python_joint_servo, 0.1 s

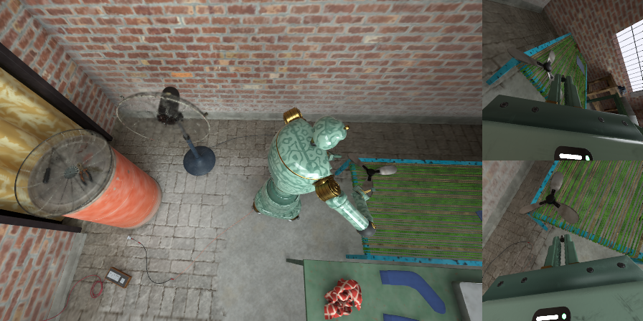R joints 56 54 -97 101 16 -42 -90, 490 -251 805, 65 18 -74, 27 -96 1, 9. L joints 29 15 -81 54 -67 -50 12, 507 84 721, 93 -26 -25, -3 -74 67, 9. Torso joints 379. Base. Camera -431 -418 2359, 8 40 -91, 96 -28 -4
right.servo_j([0.979, 0.938, -1.702, 1.755, 0.275, -0.736, -1.568])
right.gripper.move(0.009)
left.servo_j([0.513, 0.264, -1.415, 0.947, -1.170, -0.878, 0.218])
left.gripper.move(0.009)
torso.move(0.379)
base.move(0.000, 0.000, 0.000)

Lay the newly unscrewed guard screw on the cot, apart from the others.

right.servo_j([0.978, 0.939, -1.701, 1.757, 0.274, -0.738, -1.567])
right.gripper.move(0.000)
left.servo_j([0.513, 0.265, -1.415, 0.950, -1.169, -0.879, 0.216])
left.gripper.move(0.000)
base.move(0.026, -0.002, -0.040)
